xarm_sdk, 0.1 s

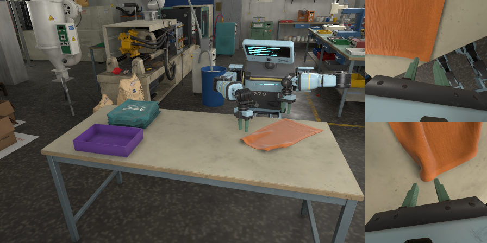R 684 -138 84, 8 8 -99, 71 70 11, 40. L 319 127 67, 7 8 -99, -67 -73 -10, 37. Base. Camera 2094 -105 788, -87 -25 -43, -26 96 -3
right.set_servo_cartesian([684.1, -138.5, 84.5, 173.6, -0.2, 134.7])
right.set_gripper_position(309)
left.set_servo_cartesian([319.1, 127.1, 66.6, -174.1, -0.1, -42.5])
left.set_gripper_position(283)
base.move(0.0, 0.0, 0.0)

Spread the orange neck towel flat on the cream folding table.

right.set_servo_cartesian([684.3, -138.5, 84.4, 173.7, -0.1, 134.9])
left.set_servo_cartesian([319.1, 127.1, 66.6, -174.1, -0.2, -42.5])
